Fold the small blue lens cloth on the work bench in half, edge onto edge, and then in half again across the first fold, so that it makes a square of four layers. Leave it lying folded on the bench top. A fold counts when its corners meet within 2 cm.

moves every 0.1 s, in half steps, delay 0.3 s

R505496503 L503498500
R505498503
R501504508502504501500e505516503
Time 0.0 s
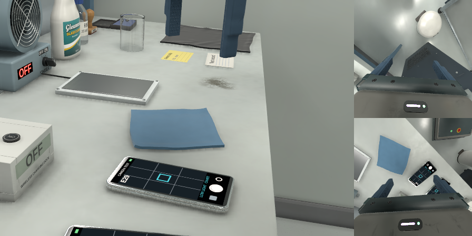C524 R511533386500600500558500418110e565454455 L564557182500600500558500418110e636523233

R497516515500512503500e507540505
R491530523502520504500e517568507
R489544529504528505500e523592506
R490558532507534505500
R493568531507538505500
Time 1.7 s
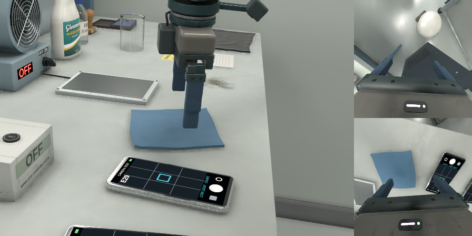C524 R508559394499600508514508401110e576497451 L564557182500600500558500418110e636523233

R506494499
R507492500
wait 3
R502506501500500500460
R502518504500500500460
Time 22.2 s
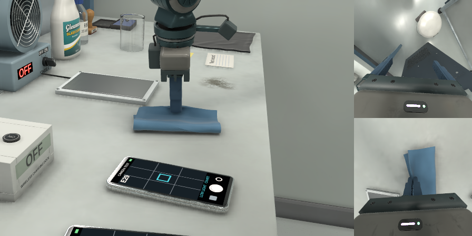C524 R506573423507599514500514401002e577487456 L564557182500600500558500418110e636523233

hold
R504494501
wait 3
R503496507502500501528
R503496510
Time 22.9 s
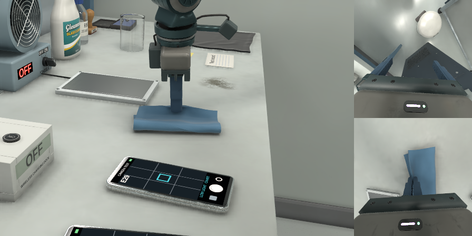C524 R507573423507599514500514401002e577486457 L564557182500600500558500418110e636523233

R502496511
hold
R504490505
R505482503
R504470505
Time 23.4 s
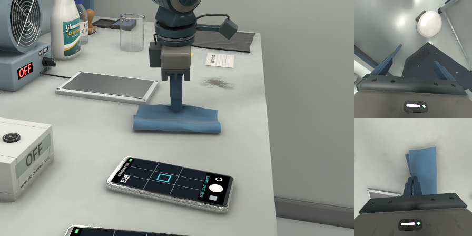C524 R506572424507599514500514401007e577485457 L564557182500600500558500418110e636523233

R504460505499502502500
R500452503499510502500
R496448499499520502500
R490452493500538503500
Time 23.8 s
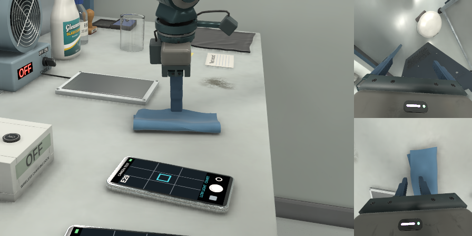C524 R506570425507599514500514401030e575477458 L564557182500600500558500418110e636523233

R482458490500556503500
R478468487500574503500
R471476485501588506500
R467484482501596506500
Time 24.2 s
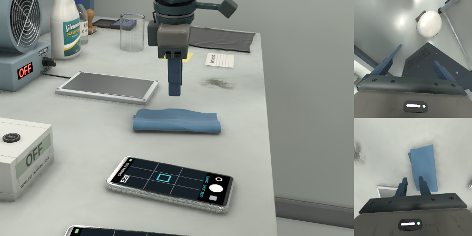C524 R505562424508599513485514402030e570465458 L564557182500600500558500418110e636523233

R463488476503600507500
R461492473503600507500
R461496473503598507500
R461498475501588506500
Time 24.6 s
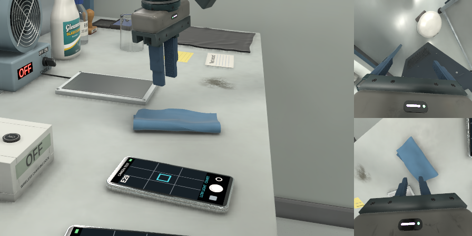C524 R499559422511599509438514423030e572482455 L564557182500600500558500418110e636523233

R466500479501576506500
R473500483501558506500
R480500486502542504500
R489498492
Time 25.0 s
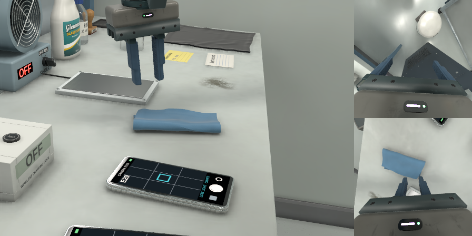C524 R491558417511599503406512469030e569494447 L564557182500600500558500418110e636523233

R496498495500510500500
hold
hold
R504496501
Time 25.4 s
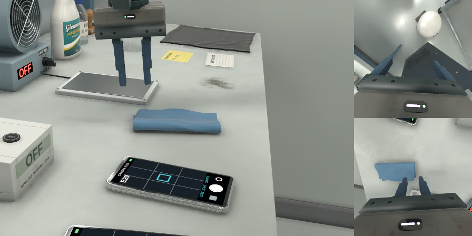C524 R488559415510599501401510492030e568498444 L564557182500600500558500418110e636523233

R504498501
R505506503
R505520503
R507540505499502502500
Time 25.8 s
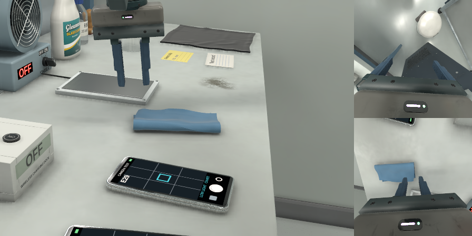C524 R487559415510599501401511493030e568498444 L564557182500600500558500418110e636523233

R508556506
R508564506
R507562505
R504550501
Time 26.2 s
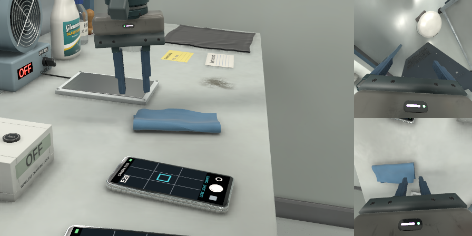C524 R488565416510599501401510493030e569501443 L564557182500600500558500418110e636523233

R503536500
R503522500
R504512501
R504504501
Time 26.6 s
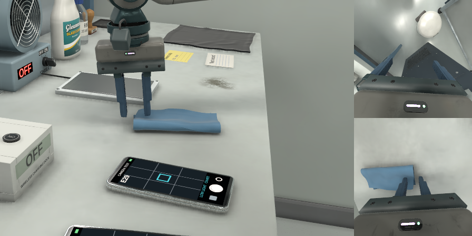C524 R488575416510599500401510494030e570507439 L564557182500600500558500418110e636523233

hold
hold
hold
R503502500500502500470
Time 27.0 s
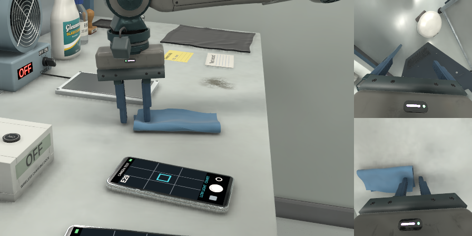C524 R488577416510600500401510493030e570508438 L564557182500600500558500418110e636523233

hold
hold
hold
hold
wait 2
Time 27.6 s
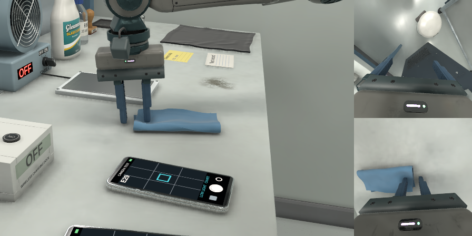C524 R488577416510599501401510494030e570508438 L564557182500600500558500418110e636523233

hold
R502502501
hold
hold
hold
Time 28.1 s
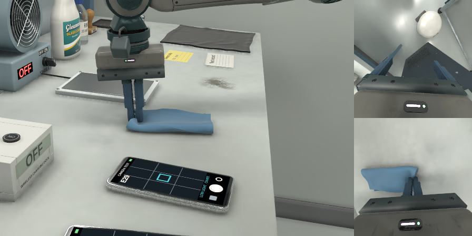C524 R489576416510599500401510494004e570508438 L564557182500600500558500418110e636523233

R504492501500500500500
R509478501501500498500
R518462503501500496500
R528450502500500493500
R547446503500500490500
R563448505501502488500
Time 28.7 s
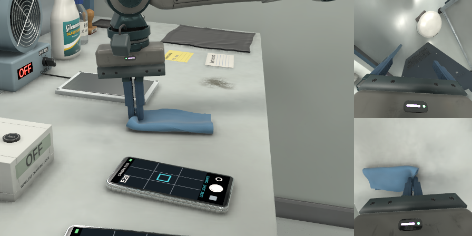C524 R489574416511599501401511494004e570506440 L564557182500600500558500418110e636523233

R577456505501502488500
R584468505501502488500
R583482504500500490500
R574494503500500490500
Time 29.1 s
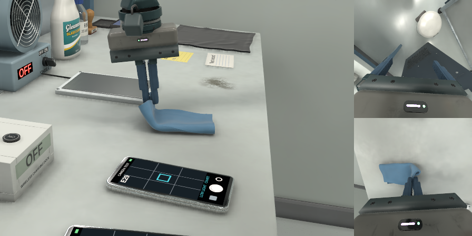C524 R498566417517599501402517495004e573496449 L564557182500600500558500418110e636523233

R558500501499500492500
R543502501500502493500
R526500501
hold
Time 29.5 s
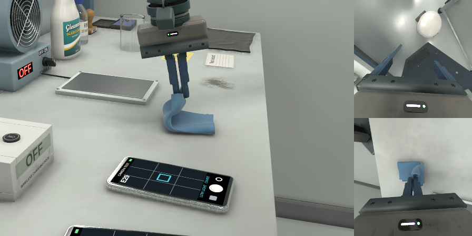C524 R511565417522598501403522495004e574480457 L564557182500600500558500418110e636523233

hold
hold
R519502504500500497500
R531506505501500496500
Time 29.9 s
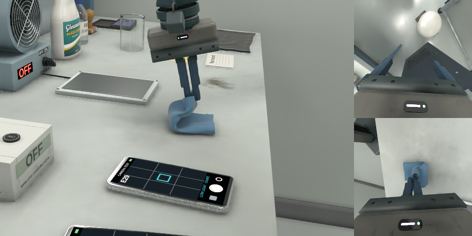C524 R513565417524597501403524496004e574477458 L564557182500600500558500418110e636523233

R540514506499500494500
R537518504501500496500
R530518502501500496500
R522516500
hold
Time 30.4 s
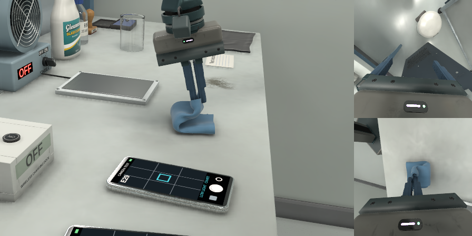C524 R518567418526597501404526496004e574473459 L564557182500600500558500418110e636523233

R507502500
hold
hold
R512496501498500499522
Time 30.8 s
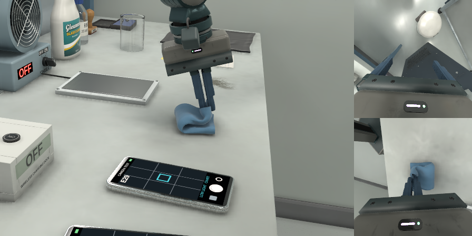C524 R521570418528596501404528496004e575477459 L564557182500600500558500418110e636523233

R518496503498500496500
R519496504497500493500
R516494501
R512488501497500493500
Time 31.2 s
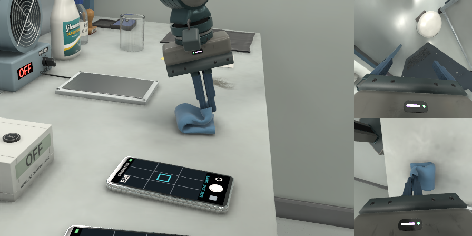C524 R521570418528596501404528496004e575475459 L564557182500600500558500418110e636523233

R509480501
R508470503
R506466502e442380479
R497466493e469438488
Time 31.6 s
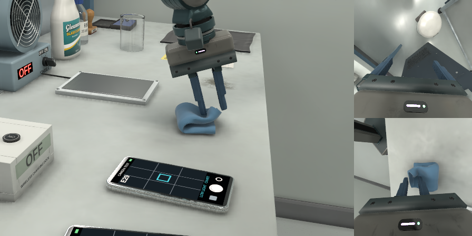C524 R523570418532595499405532495026e574473459 L564557182500600500558500418110e636523233

R489468485
R479470481
R474472484
R466478479
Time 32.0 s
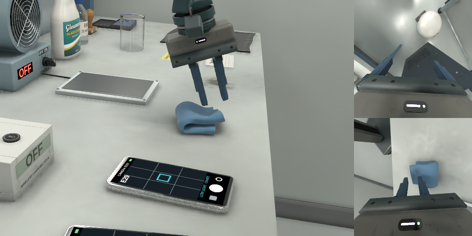C524 R522565417532595500405532495026e569462457 L564557182500600500558500418110e636523233

R466484476
R476490478
hold
hold
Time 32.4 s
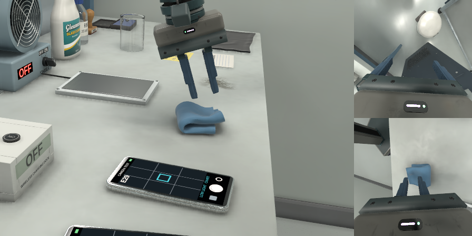C524 R516561414532595499405532495026e573479457 L564557182500600500558500418110e636523233

hold
R505496503500500500500
R503496502
hold
